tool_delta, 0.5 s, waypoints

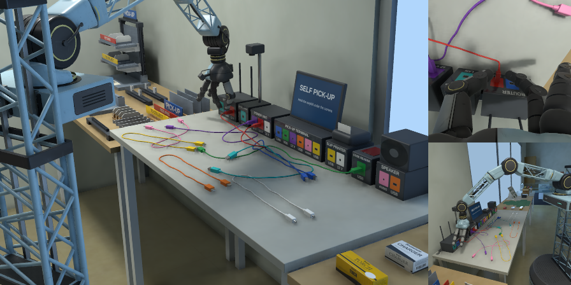R 10 625 2245, 6 100 5, -60 0 80, 24, tips 0 -25 176, 30 119 162, 0 22 178, -30 123 158. Base. Camera 705, -1 33 94, 100 4 0

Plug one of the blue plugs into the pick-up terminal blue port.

R541392451499501474499t500501500i500507494m500500499r500501500 B500500500
